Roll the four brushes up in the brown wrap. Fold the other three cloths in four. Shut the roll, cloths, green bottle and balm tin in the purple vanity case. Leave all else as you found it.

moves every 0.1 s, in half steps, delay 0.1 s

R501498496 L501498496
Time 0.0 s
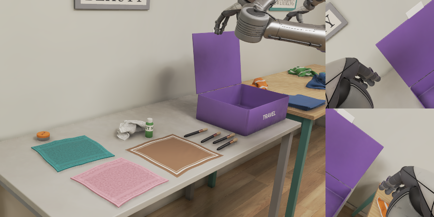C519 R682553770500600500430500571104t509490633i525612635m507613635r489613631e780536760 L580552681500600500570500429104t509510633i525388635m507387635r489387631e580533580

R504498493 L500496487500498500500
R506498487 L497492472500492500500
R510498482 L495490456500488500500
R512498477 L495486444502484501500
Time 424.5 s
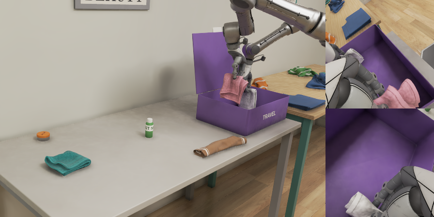C519 R634641775535590526436543437006t517541633i525563636m506563635r489559632e702535769 L596606695483595475432470433007t517458632i525436635m507434635r488438632e580506617

Rt502518493 Lt501485494
Rt502518493 Lt501485494
Rt502518493 Lt501485494
Rt502518493 Lt501485494
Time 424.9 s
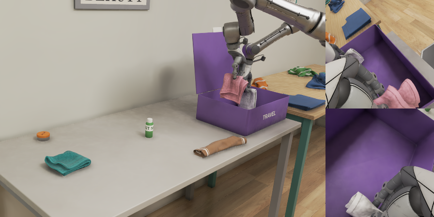C519 R634641775535590526436543437006t517541633i525563636m506563635r489559632e702535769 L596606695483595475432470433007t517458632i525436635m507434635r488438632e580506617

Rt502518493 Lt501485494
Rt502518493 Lt501485494
Rt502518493 Lt501485494
Rt502518493 Lt501485494
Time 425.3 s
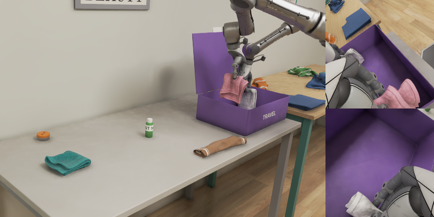C519 R634641775535590526436543437006t517541633i525563636m506563635r489559632e702535769 L596606695483595475432470433007t517458632i525436635m507434635r488438632e580506617

Rt502518493 Lt501485494
Rt502518493 Lt501485494
Rt502518493 Lt501485494
Rt502518493 Lt501485494
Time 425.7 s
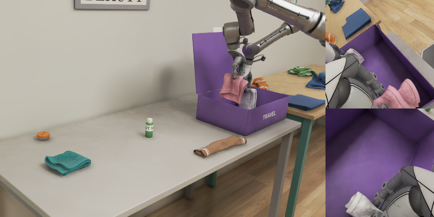C519 R634641775535590526436543437006t517541633i525563636m506563635r489559632e702535769 L596606695483595475432470433007t517458632i525436635m507434635r488438632e580506617

Rt502518493 Lt501485494
Rt502518493 Lt501485494
Rt502518493 Lt501485494
Rt502518493 Lt501485494
Rt502518493 Lt501485494
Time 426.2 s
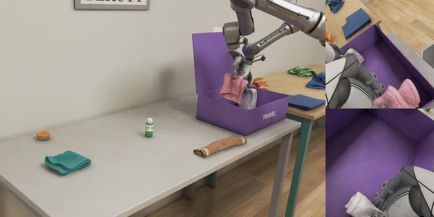C519 R634641775535590526436543437006t517541633i525563636m506563635r489559632e702535769 L596606695483595475432470433007t517458632i525436635m507434635r488438632e580506617

Rt502518493 Lt501485494
R501500496501500498500t502518493 Lt501485494
R498504493503500499500t502518493 Lt501485494
R494510492503500497500t502518493 Lt501485494
R491516489503500497500t502519493m500493497 Lt501485494
R490520484503500497500t502519493 Lt501485494
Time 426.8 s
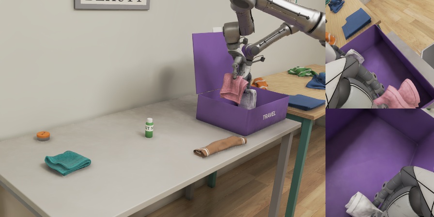C519 R633643774537589527436545437006t517541633i525563636m506563635r489559632e699537768 L596606695483595475432470433007t517458632i525436635m507434635r488438632e580506617

R490520484505500497500t502519493 Lt501485494
R488520486505500497500t502519493r500498499 Lt501485494
R488520486505498497500t502519493 Lt501485494
R487522481t502519493 Lt501485494
